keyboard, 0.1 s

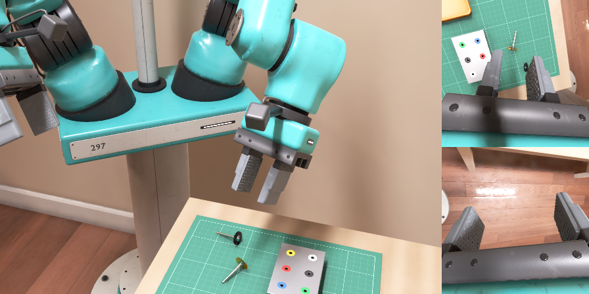R -251 339 558, 40 82 -41, -11 -40 -91, 94. L 48 429 546, -36 83 -44, -76 1 65, 34. Camera 561, 0 55 83, 100 0 0

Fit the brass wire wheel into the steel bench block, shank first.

L> a11 f16 s11 e1 x2
